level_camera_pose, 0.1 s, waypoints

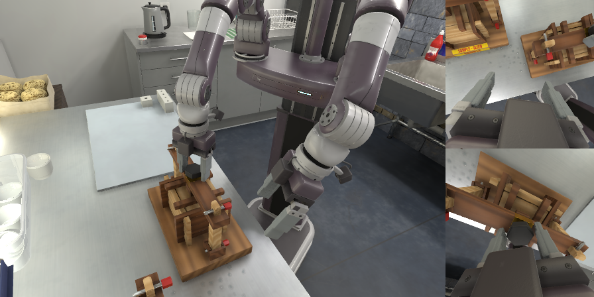R -56 475 562, -1 100 0, -88 -1 47, 56. L 109 422 383, -42 91 -1, -2 0 100, 94. Base. Camera 673, 2 58 81, 100 -4 0
R486619390499600500412499547056 L527606346458591499498500600094 B500500500

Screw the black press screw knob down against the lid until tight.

R486619390499600500403499477056
